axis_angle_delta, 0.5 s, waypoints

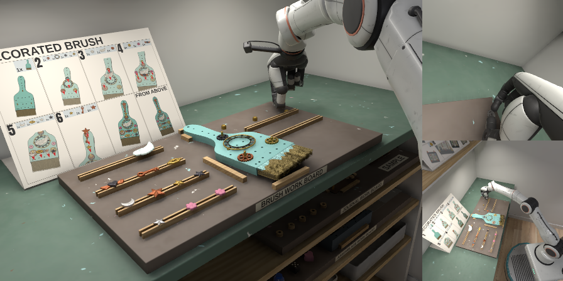R 522 -717 825, 1 -4 -100, 43 -90 4, 4, tips 24 48 154, 25 84 157, 9 62 93, -14 59 82, -31 59 75. Base. Camera 183 320 1205, 44 -80 -41, -89 -46 -4

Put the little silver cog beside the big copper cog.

position: -1.0 7.2 2.6; rotation: 0.03 0.01 1.00 11.7; gripper: 0.0; thumb: 0.1 0.6 -0.2; index: 0.1 -0.7 -0.3; middle: 0.0 0.2 -0.4; ring: 0.0 0.2 -0.3; little: 0.0 0.1 -0.2
